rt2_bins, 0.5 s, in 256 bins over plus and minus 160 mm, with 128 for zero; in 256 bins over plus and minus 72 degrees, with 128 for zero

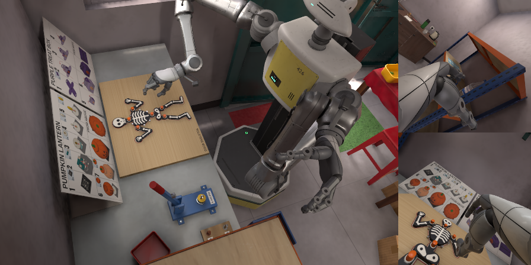R 589 -301 133, 57 -4 -82, 82 -7 57, 39, tips 13 12 128, 16 89 130, 7 47 80, -11 43 71. L 554 377 575, 99 -14 -2, -14 -99 7, 104, tips 9 10 133, 25 -112 135, 7 -113 135, -11 -113 131. Base. Camera 899 433 1108, -34 -40 -85, -85 51 11

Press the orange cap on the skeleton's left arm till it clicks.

0 119 132 135 126 121 132 160 128 129 128 128 128 128 128 128 128 128 128 128 128 128 128 128 128 128 0 128 128 128 128 128 128 128 128 128 128 128 128 128 128 128
